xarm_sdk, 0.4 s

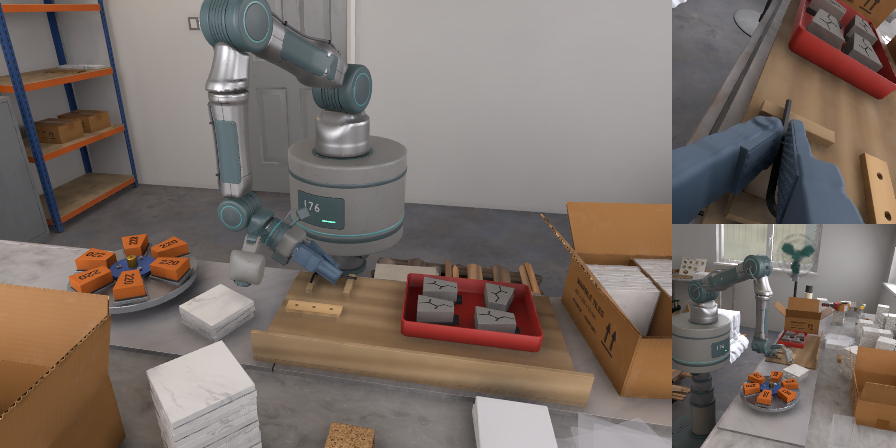R 405 182 829, -16 86 -49, 93 30 21, 4. Base. Camera 1157 610 1353, -79 -44 -42, -49 87 -1
arm.set_servo_cartesian([404.5, 182.0, 829.3, 156.6, -57.6, 127.9])
arm.set_gripper_position(35)
base.move(0.0, 0.0, 0.0)

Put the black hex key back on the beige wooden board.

arm.set_servo_cartesian([404.5, 182.4, 829.4, 156.7, -57.6, 128.3])
arm.set_gripper_position(181)
base.move(0.1, 0.0, 0.0)
